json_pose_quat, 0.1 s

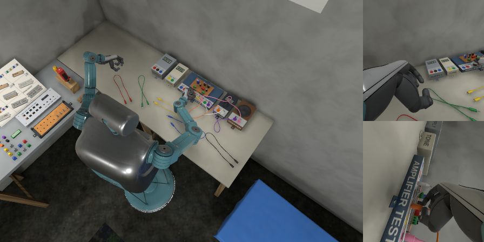R 664 -144 64, 65 -58 -49, 72 67 18, 0, tips 12 40 105, 19 58 109, 7 44 71. L 521 356 266, -1 -50 -87, -100 2 0, 9, tips 17 -30 106, 18 -64 108, 6 -43 74. Base. Camera -206 -509 1527, 38 22 -90, 44 -90 -3
{"right": {"position": [0.664, -0.144, 0.064], "rotation": [0.489, 0.386, 0.772, -0.130], "gripper": 0.000, "thumb": [0.012, 0.040, 0.105], "index": [0.019, 0.058, 0.109], "middle": [0.007, 0.044, 0.071]}, "left": {"position": [0.521, 0.356, 0.266], "rotation": [0.183, 0.675, -0.692, 0.181], "gripper": 0.009, "thumb": [0.017, -0.030, 0.106], "index": [0.018, -0.064, 0.108], "middle": [0.006, -0.043, 0.074]}, "base": [0.000, 0.000, 0.000]}

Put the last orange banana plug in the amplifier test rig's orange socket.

{"right": {"position": [0.662, -0.148, 0.048], "rotation": [0.483, 0.385, 0.775, -0.136], "thumb": [0.018, 0.047, 0.102], "index": [0.020, 0.047, 0.103], "middle": [0.007, 0.044, 0.070]}, "left": {"position": [0.523, 0.355, 0.265], "rotation": [0.184, 0.675, -0.691, 0.180], "thumb": [0.017, -0.029, 0.106], "index": [0.018, -0.064, 0.107]}}
